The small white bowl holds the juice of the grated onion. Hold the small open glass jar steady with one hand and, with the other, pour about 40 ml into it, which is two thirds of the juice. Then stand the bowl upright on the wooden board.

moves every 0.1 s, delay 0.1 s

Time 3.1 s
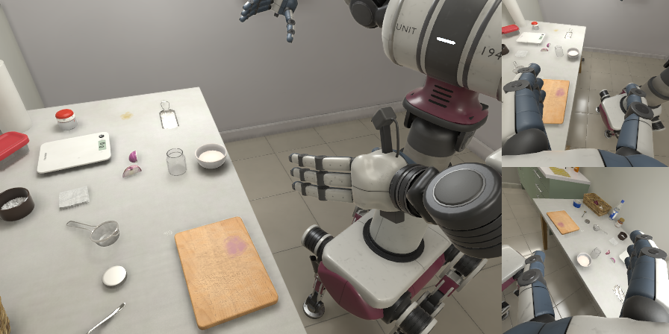C539 R513576509458537417412460526126t500425645i523574647m500574647r477574647e523494509 L537585360468543585594501535126t500576645i523426647m500426647r477426647e617512323

hold
R499501500
R493506500502501500500
R484513499504502500500e498501497
R472521497506504499500e497501496
R461527496508506499500e495502494
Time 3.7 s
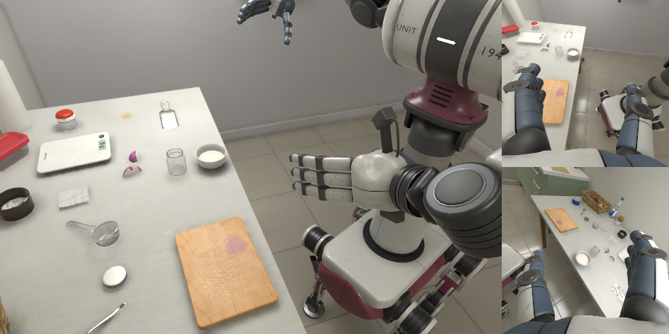C539 R510579509457539419413459527126t500425645i523574647m500574647r477574647e522494508 L537585360468543585594501535126t500576645i523426647m500426647r477426647e617512323

R452532494510509498500e493503492
R444535490510513497500e492504489
R439536486509517496500e491504488
R437535482507520495500e491505487
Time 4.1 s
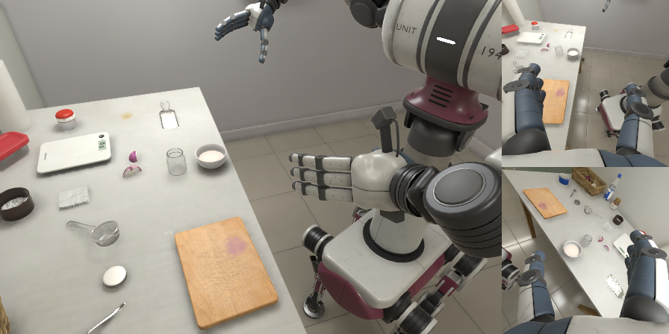C539 R487594506448551432416458534126t500425645i523574647m500574647r477574647e518496504 L537585360468543585594501535126t500576645i523426647m500426647r477426647e617512323

R440533477504523492500e491504485
R447531472502524490500e492504484
R457529467499525487500e492504484
R468527463497525485500e493503485
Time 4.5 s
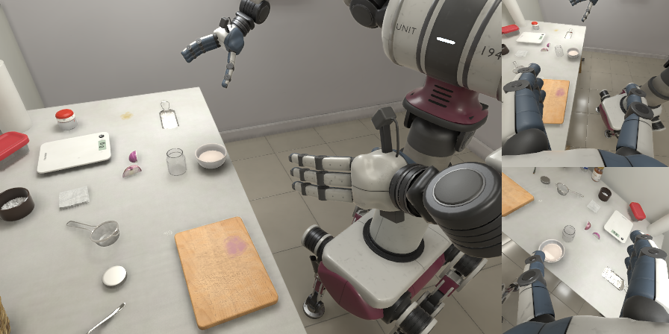C539 R463608496436561453425466557126t500425645i523574647m500574647r477574647e514498499 L537585360468543585594501535126t500576645i523426647m500426647r477426647e617512323

R480525460495523484500e494503485
R490522460494520484500e495503486
R498518462494517484500e496503488
R503514466494513486500e497501491
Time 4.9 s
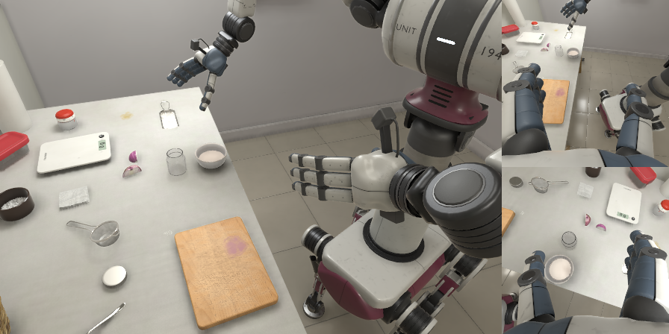C539 R455618482438571466440485578126t500425645i523574647m500574647r477574647e513500495 L537585360468543585594501535126t500576645i523426647m500426647r477426647e617512323

R505510473496509489500e498501494
R505506483497506493500
R503502492
hold
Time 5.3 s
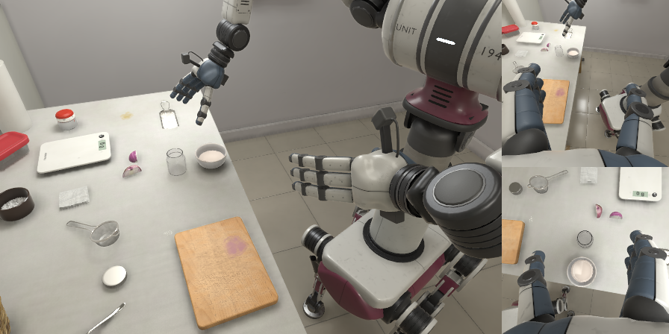C539 R457622470446579470452500587126t500425645i523574647m500574647r477574647e511500491 L537585360468543585594501535126t500576645i523426647m500426647r477426647e617512323

hold
hold
R499503501e500504509 L500503500e502506496
R499511500500500499500e500512519 L500511500e505516491
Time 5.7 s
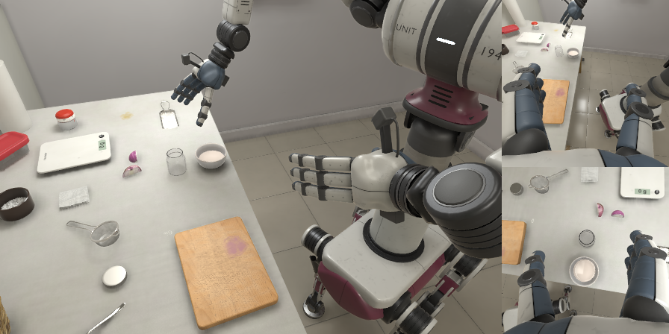C539 R457622470446579470451500587126t500425645i523574647m500574647r477574647e511500491 L537585360468543585594501535126t500576645i523426647m500426647r477426647e617512323

R500519500e500521523 L500520500e506526488
R500526500e498527520 L499526499e505532487
R500529499e496530517 L499529499501500499500e503533487
R500526499501500500500e496528514 L500526500e502530489
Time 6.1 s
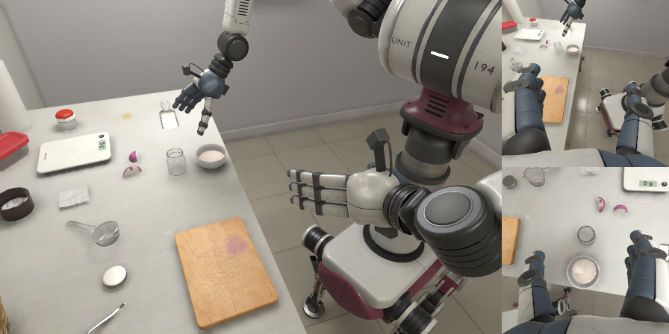C539 R457632470447579470452500587126t500425645i523574647m500574647r477574647e511508499 L536594359468543585594501535126t500576645i523426647m500426647r477426647e619521319

R500523500e498524511 L500523500e502526490
R500522501e498523510 L500521500e503525490
R500521500e499523511 L500521500e503525489
R500517499e502521513 L500517500e505522489
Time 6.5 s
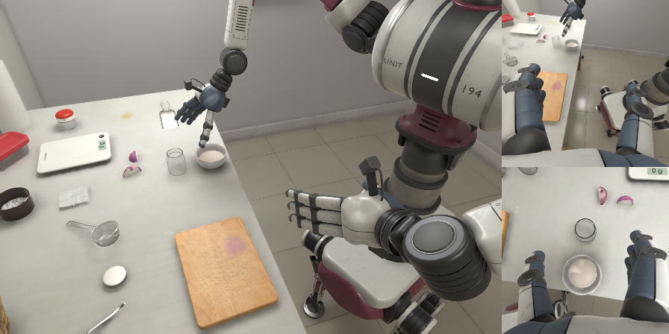C539 R457642470447579471452499588126t500425645i523574647m500574647r477574647e509519504 L537604360469542585594500535126t500576645i523426647m500426647r477426647e620533314

R500510500499500500500e505515513 L501510500499500501500e507517490
R500502500499500501500e506506512 L501501501e507508494
Re503502506
hold
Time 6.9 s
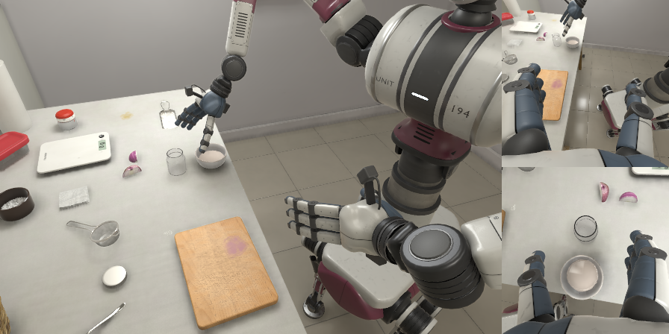C539 R457645470446579470452500588126t500425645i523574647m500574647r477574647e511526510 L537607360468543584594501535126t500576645i523426647m500426647r477426647e623540310

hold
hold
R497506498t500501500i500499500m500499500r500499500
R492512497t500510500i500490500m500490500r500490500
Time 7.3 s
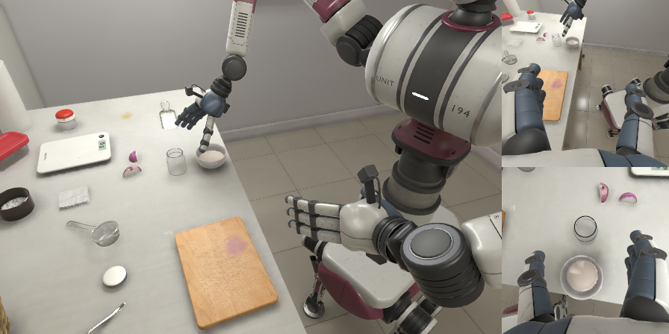C539 R457646470446579470452500587126t500425645i523573647m500573647r477573647e510527509 L537607360468543585594501535126t500576645i523426647m500426647r477426647e623540310

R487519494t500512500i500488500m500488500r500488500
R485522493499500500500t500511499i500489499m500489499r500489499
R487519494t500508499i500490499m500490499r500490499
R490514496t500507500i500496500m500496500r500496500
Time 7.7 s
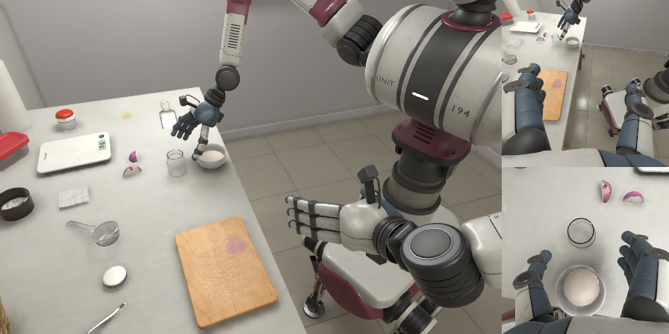C539 R451654467446579470452500587103t500438645i523559647m500559647r477559647e504535508 L537607360468543585594501535126t500576645i523426647m500426647r477426647e623540310

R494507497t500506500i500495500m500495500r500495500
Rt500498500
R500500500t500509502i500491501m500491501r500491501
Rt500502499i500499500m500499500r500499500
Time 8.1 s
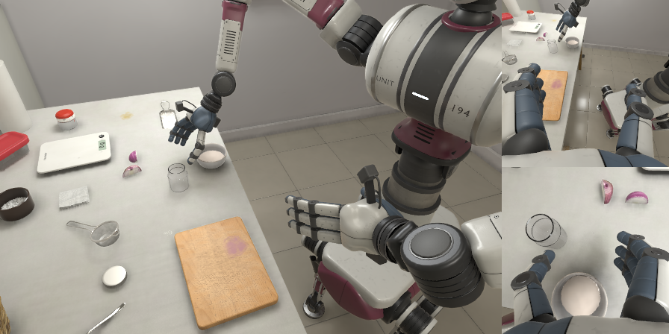C539 R450655466446578470452500587094t500441646i523553647m500553647r477553647e502537507 L537607360468543585594501535126t500576645i523426647m500426647r477426647e623540310

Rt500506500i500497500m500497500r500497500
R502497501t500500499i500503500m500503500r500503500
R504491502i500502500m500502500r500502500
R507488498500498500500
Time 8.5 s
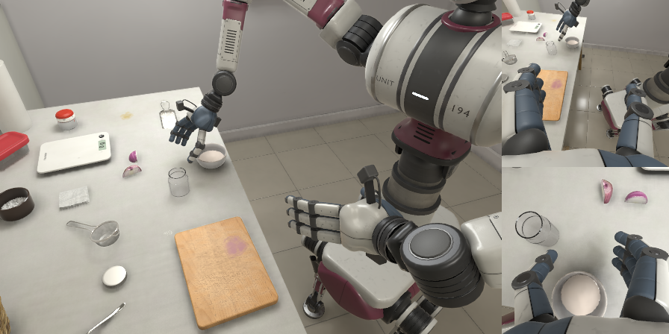C539 R450655467446578470452500587090t500445646i523552647m500552647r477552647e503536508 L537607360468543585594501535126t500576645i523426647m500426647r477426647e623540310

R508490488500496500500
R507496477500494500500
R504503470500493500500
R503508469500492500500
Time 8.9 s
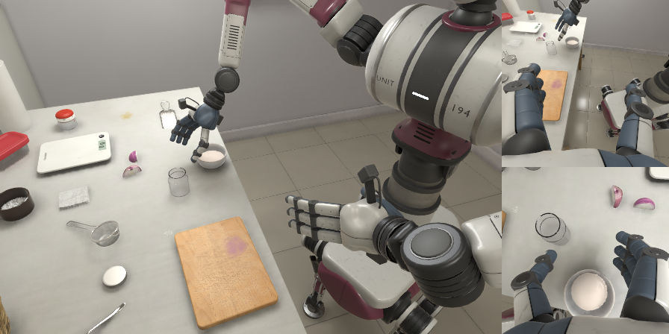C539 R453652459448578466445500584091t500445645i523553647m500553647r477553647e503533504 L537607360468543585594501535126t500576645i523426647m500426647r477426647e623540310

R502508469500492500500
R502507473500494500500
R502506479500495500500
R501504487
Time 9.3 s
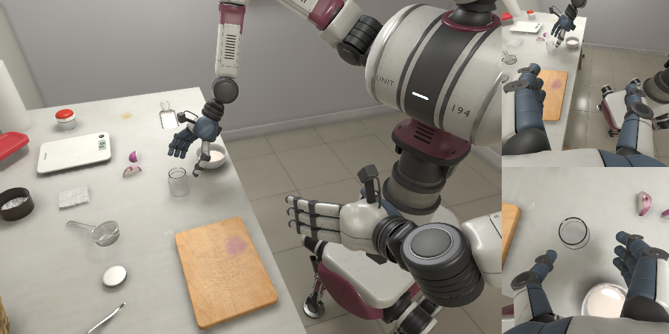C539 R454655448451578462438500579091t500445645i523553647m500553647r477553647e500536498 L537607360468543585594501535126t500576645i523426647m500426647r477426647e623540310

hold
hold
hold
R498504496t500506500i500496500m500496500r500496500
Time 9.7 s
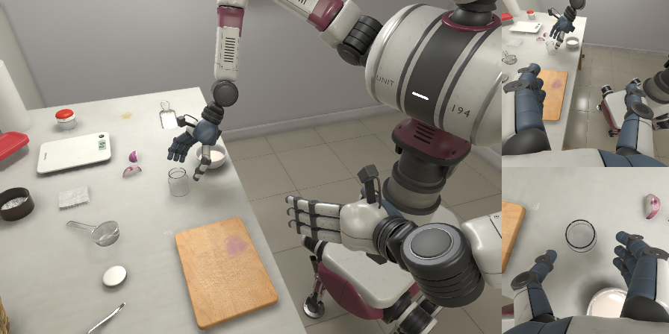C539 R454655446452578461437500578091t500445645i523553647m500553647r477553647e499537496 L537607360468543585594501535126t500576645i523426647m500426647r477426647e623540310

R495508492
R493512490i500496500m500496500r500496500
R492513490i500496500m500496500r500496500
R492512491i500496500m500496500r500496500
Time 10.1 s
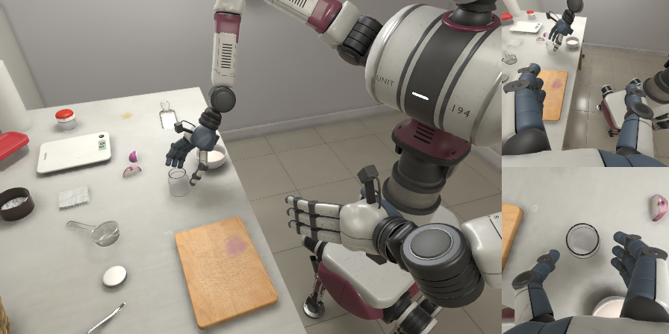C539 R452659443452578461437500578082t500450645i523550647m500550647r477550647e496539493 L537607360468543585594501535126t500576645i523426647m500426647r477426647e623540310

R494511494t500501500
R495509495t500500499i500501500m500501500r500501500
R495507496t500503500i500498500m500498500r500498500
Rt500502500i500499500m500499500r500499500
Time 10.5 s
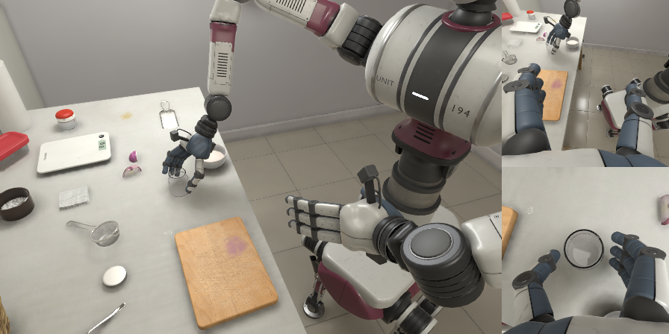C539 R449663440452578461437500578079t500450645i523547647m500547647r477547647e494544490 L537607360468543585594501535126t500576645i523426647m500426647r477426647e623540310

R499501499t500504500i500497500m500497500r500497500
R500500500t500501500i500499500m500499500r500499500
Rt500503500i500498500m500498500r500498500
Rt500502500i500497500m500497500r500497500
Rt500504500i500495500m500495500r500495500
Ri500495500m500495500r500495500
